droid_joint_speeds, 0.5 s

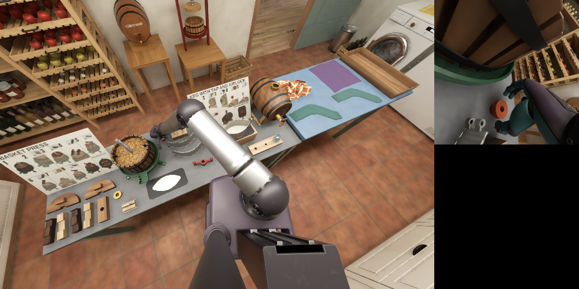R joints -42 80 12 61 -36 0 -9, 502 525 48, 28 -6 -96, 19 98 -1, 58, tips 15 10 124, 24 83 125, 6 84 125, -10 40 66, -21 39 59. Torso joints 807. Base. Camera 5 155 911, 45 -1 -89, -2 -100 0

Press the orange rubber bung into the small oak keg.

[0.01, 0.05, 0.01, -0.04, -0.01, 0.00, -0.01, 0.56, 0.000, 0.013, 0.000, 0.000, -0.017, 0.000, 0.000, -0.017, 0.000, 0.000, 0.000, 0.000, 0.000, 0.000, 0.000, 0.000, 0.000, 0.000, 0.000]
